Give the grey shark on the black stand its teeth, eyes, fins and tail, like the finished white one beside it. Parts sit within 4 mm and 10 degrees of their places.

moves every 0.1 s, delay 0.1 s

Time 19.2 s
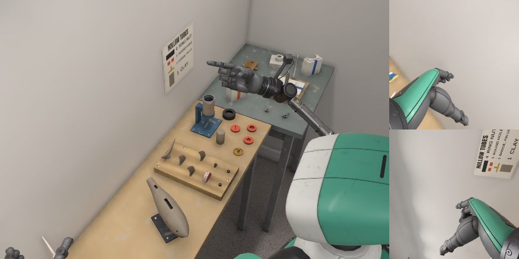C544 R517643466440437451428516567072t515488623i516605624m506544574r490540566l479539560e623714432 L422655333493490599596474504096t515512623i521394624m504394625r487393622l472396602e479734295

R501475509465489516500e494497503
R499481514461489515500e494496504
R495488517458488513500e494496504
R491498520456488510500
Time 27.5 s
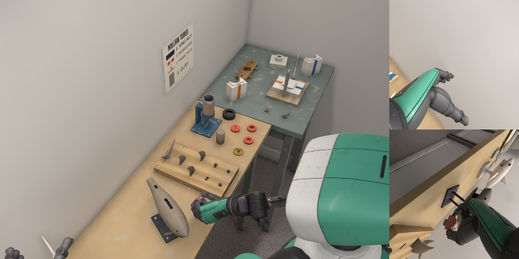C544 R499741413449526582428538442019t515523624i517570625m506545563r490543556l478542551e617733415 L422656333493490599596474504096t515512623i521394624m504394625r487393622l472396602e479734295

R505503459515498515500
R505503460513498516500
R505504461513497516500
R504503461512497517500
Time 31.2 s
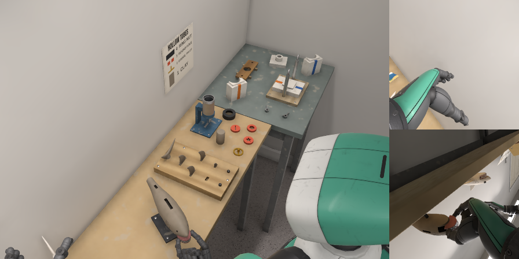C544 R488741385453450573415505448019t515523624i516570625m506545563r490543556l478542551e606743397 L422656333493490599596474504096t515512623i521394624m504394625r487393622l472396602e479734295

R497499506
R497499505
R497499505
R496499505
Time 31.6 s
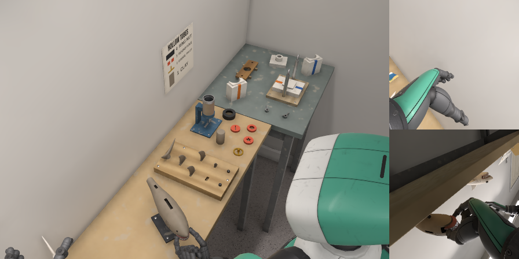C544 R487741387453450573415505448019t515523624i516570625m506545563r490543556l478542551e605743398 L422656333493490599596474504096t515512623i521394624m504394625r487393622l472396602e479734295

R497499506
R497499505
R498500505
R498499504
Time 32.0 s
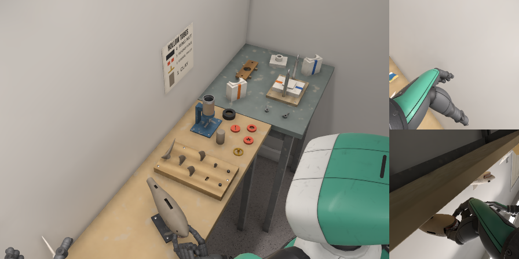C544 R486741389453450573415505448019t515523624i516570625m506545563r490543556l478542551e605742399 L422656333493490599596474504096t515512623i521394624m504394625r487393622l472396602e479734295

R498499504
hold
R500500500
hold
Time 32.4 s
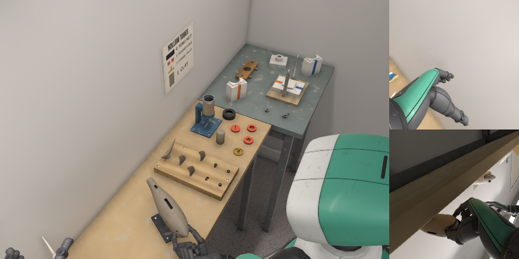C544 R485742389453450573415505448019t515523624i515570625m506545563r490543556l478542551e604742399 L422655333493490599596474504096t515512623i521394624m504394625r487393622l472396602e479734295

R500499500
hold
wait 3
Li499500500m500508500r500503501
Li497500500m500530494r500525500l501510505
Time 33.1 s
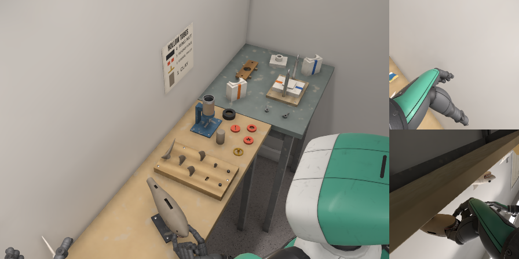C544 R485741389453450573415505448020t515523624i516570625m506545563r490543556l478542551e605742399 L422656333493490599596474504096t515512623i521394624m504394625r487393622l472396602e479734295

Li495500500m501553474r501555484l504540505
Li495500500m502552453r502560458l507562484
Lm502532456r502540446l506553457
Ll503526455
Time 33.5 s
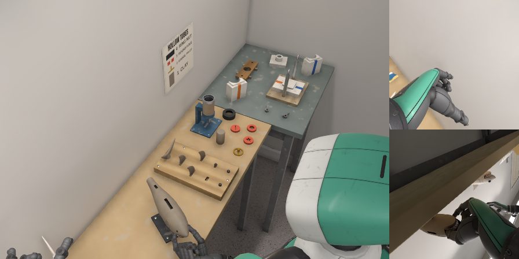C544 R485741389453450573415505448020t515523624i516570625m506545563r490543556l478542551e605742399 L422656333493490599596474504077t515512623i517395624m505446601r488446606l476435607e479734295

Lm501501492l500503472
Lm500500498r501500495l500499491
Ll501500496
Ll501500498
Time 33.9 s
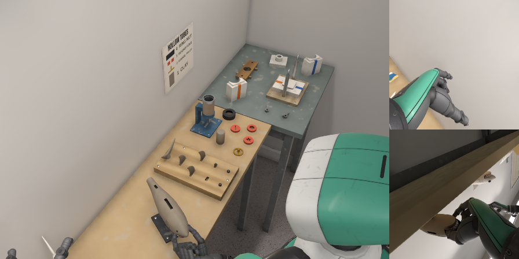C544 R485741389453450573415505448020t515523624i516570625m506545563r490543556l478542551e605742399 L422656333493490599596474504072t515512623i515395624m506456575r490460566l478461561e479734295

hold
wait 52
Rt500514497i502487497 L502502504498502502500t500496501i500509502
R501499500t500503499i500497499 L504506511496505504500t500491502i500515502
Rt500499500i500501500 L508513524494509506500t500489501i500516497
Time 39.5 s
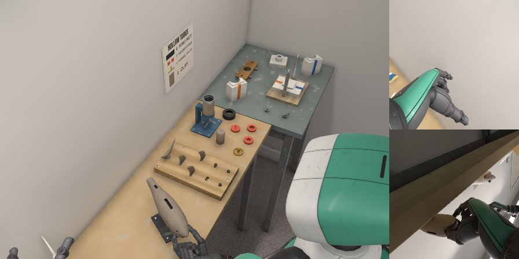C544 R485741389453450573415505448020t516523624i516570625m506545563r490543556l478542551e605742399 L423657335496493600597476502064t515508624i515403625m506456575r491460566l479461560e480734296

Rt500498500i500501500 L511519535492511508500t500488500i500512493
R500500500t499498500i500501500 L514523541490513510500t500490496i500510486
Rt499498500i500502500 L516525542490514510500t500490491i501511486
Rt499493500i500506500m500499503r500499502l500499501 L516524539491514510500t500487483i501510489
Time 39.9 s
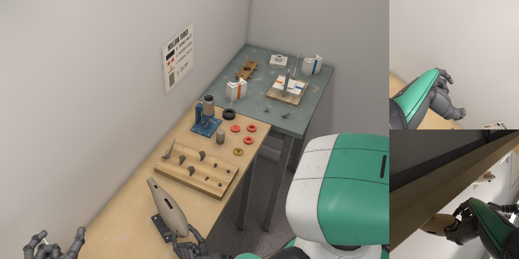C544 R486741389453450573415505448024t516520624i515573625m506545563r490543556l478542551e605742399 L429666350513506599598488487041t516494621i516420612m506456575r491460566l479461560e484738297

R501500498t500494500i500506500m500500506r500497503l501497503 L516523537491514510500i501510495
R505502492t500496500i500504500m500500506r500498506l501498505 L516522535491514511500t501489490i501509499
R510505485m500500506r500499504l500499503 L517521533491514511500t501490496i500505500
R519506477498499501500m500499505r500500503l500500502 L518520531491514511500t501490499i500504500
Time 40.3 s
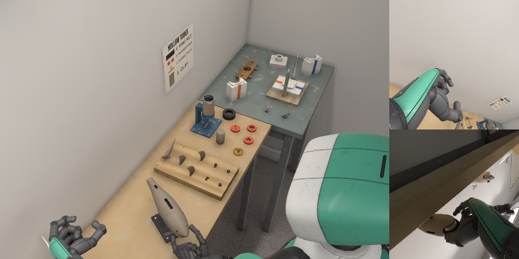C544 R487742386453450573415505448032t515515624i515578625m506544569r490540561l479539555e606743397 L436676365530521593595499469021t516480607i517431608m506456574r491460566l479461560e487739297

R527504476496498503500m500499505r500500502l500500502 L518519530491514512500t500499499i501503499m500500499
R536497492492496505500r500500502 L518519529492514512500t501494498i502510496m500500497r500499498l500500498
R540490515489495508500r500500502 L519519528492513512500t500501500i500501500m501500500r499500500l500500499
R538486536486494509500r500500502l501500502 L519518528492513512500t500498501m500500501l500500501
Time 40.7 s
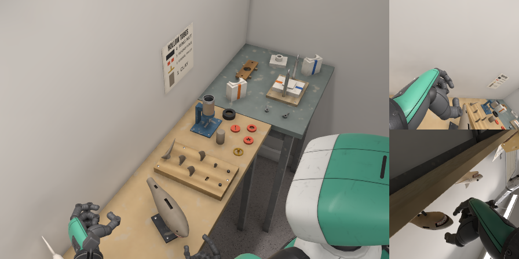C544 R500742383452455575417495444031t515515624i515578625m506543574r490540563l478539557e616742400 L444684376542537583587510451012t517474605i518438606m506456572r490460565l479461559e487739296

R532487546484494509500r500500502 L520518528493513513500t500499500i500499501r500500501l500500501
R527488551483495509500r500500502 L520518527493513513500t501491497i502508496m500500498r500499498l500500498
R525490550482496508500r500500502l500500501 L521519526493513514500t500499500i500501500m499500500r501500500l501500500
R524491550482498506500l500500501 L522518525493512514500t500501501i499496501m500500501r500500501
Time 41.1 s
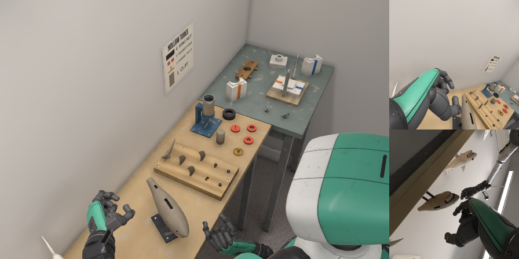C544 R512738402450468581424472442031t515515624i515578625m506543574r490540565l479539559e629733412 L453692386548554570574519435006t517469605i519440605m506457573r490459564l479461558e484737296

R523491550481501505500 L523518525493512514500l500500501
R522492550481503504500 L524518526493511514500
R522493549481505503500 L524518526493511515500
R522494549482507502500e520479510 L525519526493511515500
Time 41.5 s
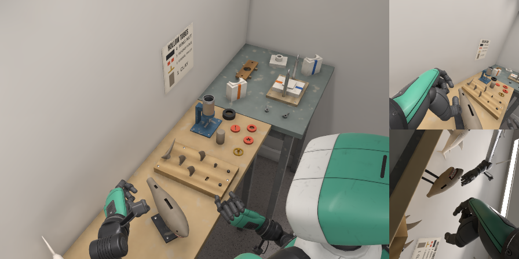C544 R521736423454488588424454454031t515515624i515578625m506543574r490540566l479539559e639725417 L462701396546569556558525422013t517473606i517433607m506457575r490460566l478461559e480735297

R522493548482509501500e518479509 L527519526493510515500
R522492550483510501500 L528520527493510515500
R523493550484511501500 L529520527493509516500
R525493551486510501500 L530521528493509516500e491496519
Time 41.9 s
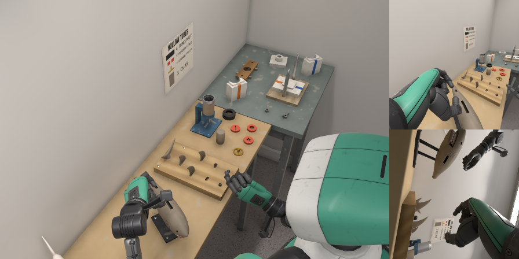C544 R530734443466509593420444476031t515515624i515578625m506543574r490540566l479539559e647716420 L473709406536583542540527413013t517473606i517433607m506456575r490460566l478461559e475732301

R525492550488509500500 L532521529493509516500e494498524
R525491548491508500500 L534522530493508516500e496498529
R523492542493507500500 L535523531493507517500e498498532
R519494532495505501500 L536526532493507517500
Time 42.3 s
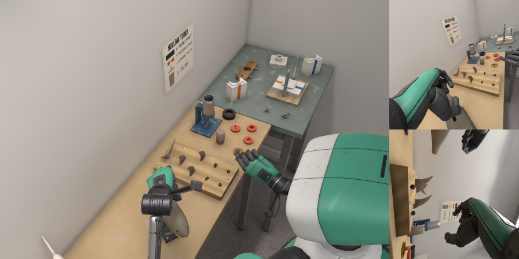C544 R539732460475521595419442491031t515515624i515578625m506543574r490540566l479539559e652708422 L484717416522592532526526407013t517473606i517433607m506456575r490460566l478461559e473731308

R513496522497503501500 L538526533492507517500
R507498511498501500500 L539527534492506516500
L539527535492505515500
L539529535493505514500
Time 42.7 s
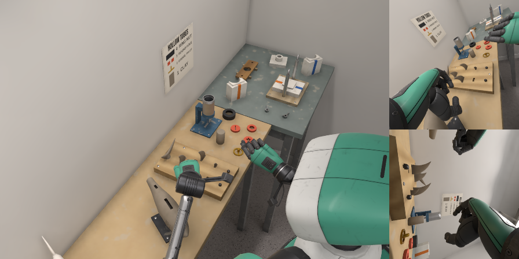C544 R544730468478525594419441497031t515515624i515578625m506543574r490540566l479539559e656702423 L500730430500598519511519402013t517473606i517433607m506456575r490460566l478461559e476730328

L538530535493505513500
L534531533493504512500
R500500500 L529529529493503511500
L520525520495502509500
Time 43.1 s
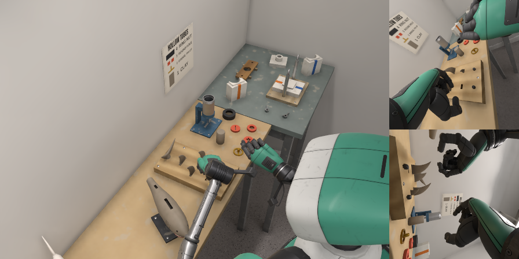C544 R544731468478525594419441497031t515515624i515578625m506543574r490540566l479539559e656703423 L513741443483598509502510401013t517473606i517433607m506456575r490460566l478461559e485728344

L511518511497502506500
L504510504498501503500
hold
hold
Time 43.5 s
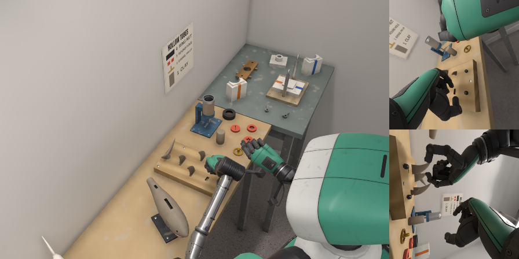C544 R544731468478525594419441497031t515515624i515578625m506543574r490540566l479539559e656703423 L515746446477597506500506400013t517473606i517433607m506456575r490460566l478461559e488728348

hold
L503510499502502500500t500497500i500502500
L506520499502503501500t500495500i500504500
L505526499
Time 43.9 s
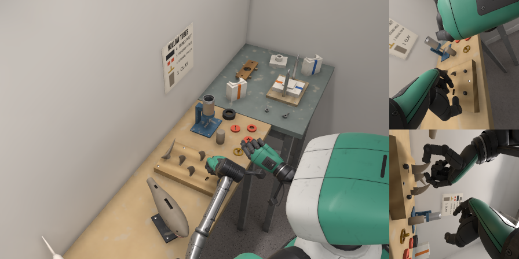C544 R544731468478525594419441497031t515515624i515578625m506543574r490540566l479539559e656703423 L516750446477597508498508400010t517471606i517435607m506457575r490460566l478461559e488729346

L502523500t500501500i500501500
L500516500t500499499i500502499m500500498r500500498l501500499
L500508500t500499500i500502500m500500499r500500499l501500500
Lt500500499
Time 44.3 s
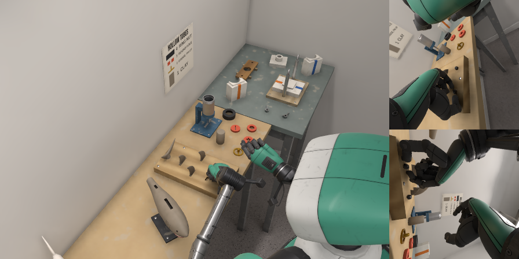C544 R544731468478525594419441497031t515515624i515578625m506543574r490540566l479539559e656703423 L517757446477597509497508400007t517469606i518437607m506457573r490460565l479461559e489731344

Lt501499500i501503500m500500497r500500498l500500498
Lr500500497
Lt501498500m500500497l500500497
L500500500501500500500i500502500m500500497r500500497l500500498
Lt500498500i500502500m500500497r500500497l500499498
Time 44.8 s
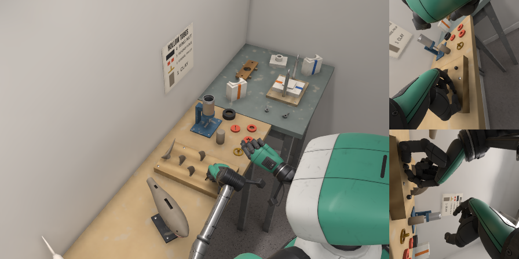C544 R544731468478525594419441497031t515515624i515578625m506543574r490540566l479539559e656703423 L517757446477597509497508400004t518467605i519440607m506457570r490460563l479461556e489731344

Lt500498500m500500497r500499498l500499498
Lt500498500i500502500m500499498r500499498
hold
Lr500499500
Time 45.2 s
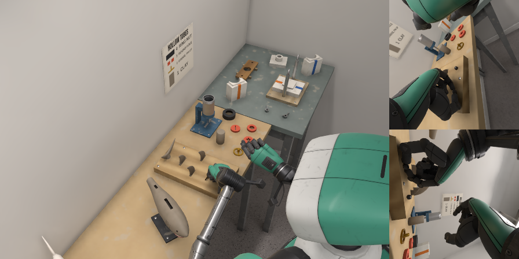C544 R544731468478525594419441497031t515515624i515578625m506543574r490540566l479539559e656703423 L517757446477597509497509400002t518466605i519442607m506456567r490459560l478460554e489731344

Li500502499m500500501
hold
hold
L500499500l500500501
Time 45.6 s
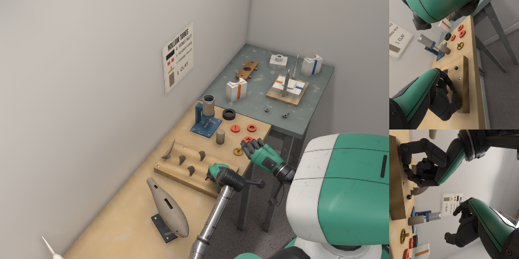C544 R544731468478525594419441497031t515515624i515578625m506543574r490540566l479539559e656703423 L517757446477597509497509400002t518465606i518442607m506456567r490458560l478460554e489731344

L500498500
L500497500
L500496500t500498500m500500501
L500496500
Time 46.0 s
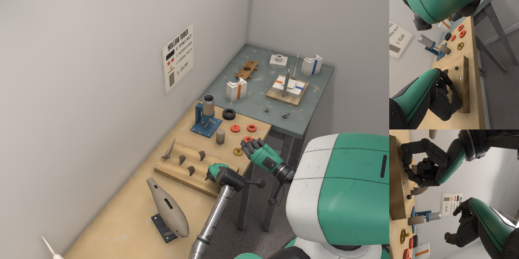C544 R544731468478525594419441497031t515515624i515578625m506543574r490540566l479539559e655703423 L517756446477597509497509400002t518465606i518442607m506456567r490458560l478460555e488731344

L500496500
Lt500498499
hold
hold
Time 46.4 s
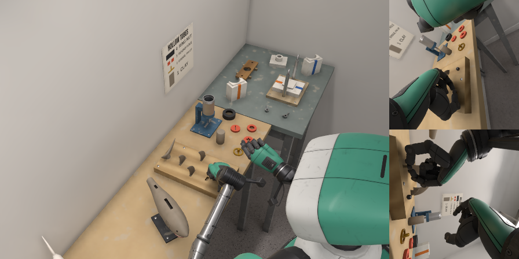C544 R544731468478525594419441497031t515515624i515578625m506543574r490540566l479539559e656703423 L517755446477597509497509400001t517465606i518442607m506456568r490458560l478460555e488730344

L500492499
L498484498501500499500
L490473495503502497500i500502499m500500499l501500499
L480467490505503495500
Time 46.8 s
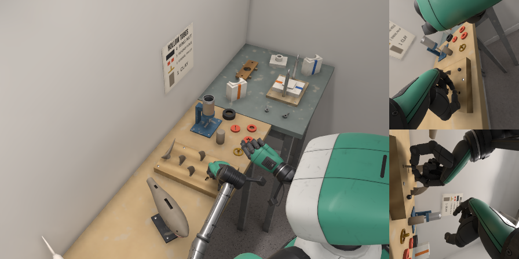C544 R544731468478525594419441497031t515515624i515578625m506543574r490540566l479539559e656703423 L517751446478597510497510401001t517465606i518442607m506456568r490458560l478460555e487730344

L469464483507504494500t500498499i500503499
L463466478508505493500r499500499
L459468474509505492500
L459469472510505490500t500497499m500500499e469492454
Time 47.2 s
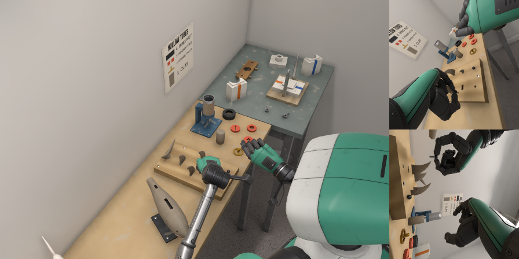C544 R544731468478525594419441497031t515515624i515578625m506543574r490540566l479539559e656703423 L507739440485597519493518402001t517465606i518442607m506456567r490458560l479460554e479729336

L459471469511505489500
L460473467512505488500
L463476466513505488500
L467479466514504487500
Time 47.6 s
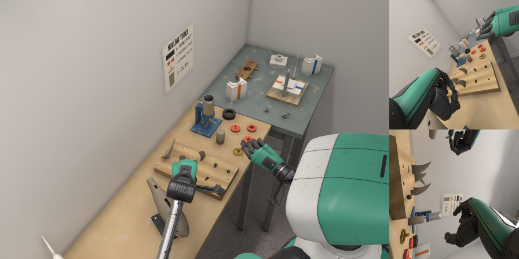C544 R544731468478525594419441497031t515515624i515578625m506543574r490540566l479539559e656703423 L489726427504593536490536407000t517465606i518442607m507456566r490458559l479460554e466724310

L471483465515503487500
L475486465515502487500
L479490464515500487500
L482494464515499488500
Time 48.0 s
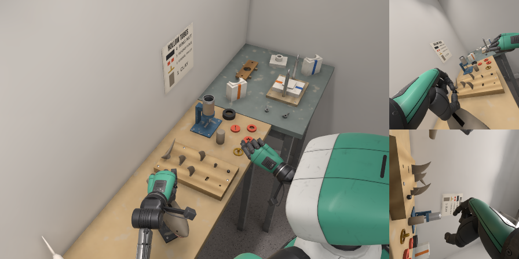C544 R544731468478525594419441497031t515515624i515578625m506543574r490540566l479539559e656703423 L479719414521582553494555417000t517465606i518442607m507456566r490458559l479460554e466719286

L486499462515499488500
L489504459516498489500
L494512455516497489500
L498519453516497489500
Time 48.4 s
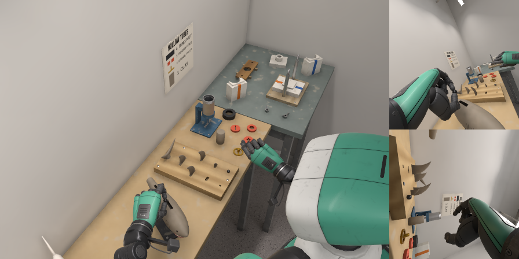C544 R544731468478525594419441497031t515515624i515578625m506543574r490540566l479539559e656703423 L474718399531565570506572431000t517465606i518442607m507456566r490458559l479460554e485725270

L505527458515497491500
L510533467513497493500
L514529483509498494500
L513522497505500496500
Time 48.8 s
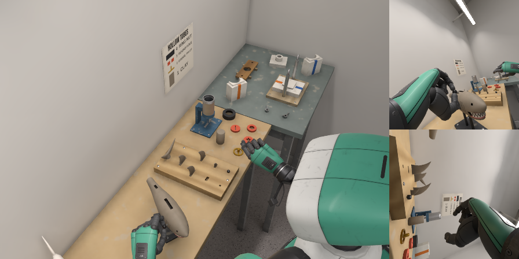C544 R544731468478525594419441497031t515515624i515578625m506543574r490540566l479539559e656703423 L475727385533546582518582446000t517465606i518442607m507456566r490458559l479460554e515735268

L509512503503501498500
hold
hold
hold
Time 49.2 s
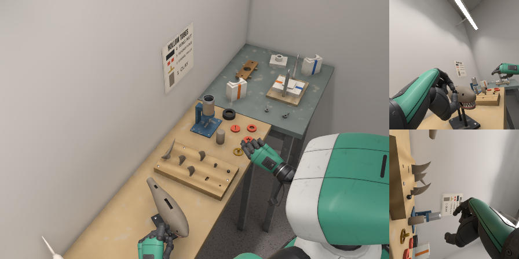C544 R544731468478525594419441497031t515515624i515578625m506543574r490540566l479539559e655703423 L478731385535542584520584449000t517465606i518442607m507456566r490458559l479460554e518736270

L501500500499501500500
L503501501497502500500
L504502502496503500500
L504502502496503501500
